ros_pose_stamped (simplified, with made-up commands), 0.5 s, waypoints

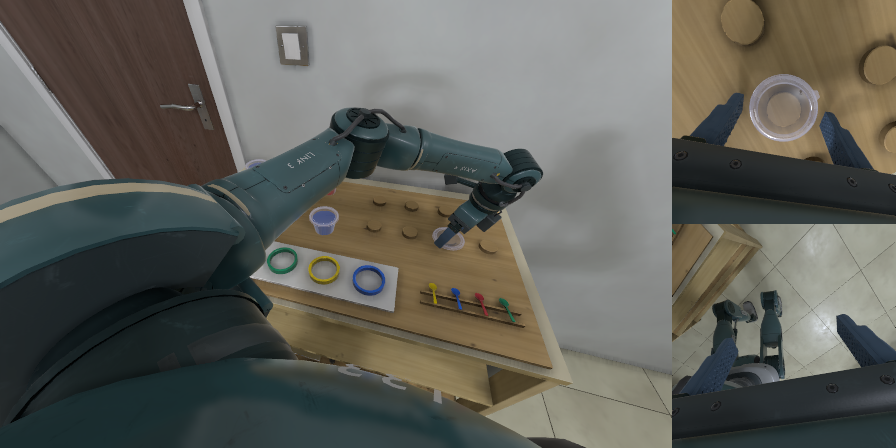R 281 -265 337, 0 0 -100, 0 -100 0, 110. L 586 151 38, 2 25 -97, 99 -13 -1, 85. Base. Head 45 43. Camera 88 59 462, 52 52 -68, 71 -71 0
right_pose: {position: {x: 0.2814, y: -0.2653, z: 0.3372}, orientation: {x: -1.000, y: 0.000, z: 0.000, w: 0.000}}
right_gripper: {position: 0.1100}
left_pose: {position: {x: 0.5865, y: 0.1509, z: 0.0376}, orientation: {x: -0.745, y: -0.655, z: -0.093, w: 0.088}}
left_gripper: {position: 0.0855}
base: {forward: 0.0000, left: 0.0000, turn_left: 0.000}
head: {pan: 0.786, tilt: 0.751}

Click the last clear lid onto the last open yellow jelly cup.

right_pose: {position: {x: 0.2815, y: -0.2651, z: 0.3371}, orientation: {x: -1.000, y: 0.000, z: 0.000, w: 0.000}}
left_pose: {position: {x: 0.5864, y: 0.1508, z: 0.0274}, orientation: {x: -0.745, y: -0.655, z: -0.094, w: 0.088}}
base: {forward: -0.0001, left: 0.0001, turn_left: 0.000}
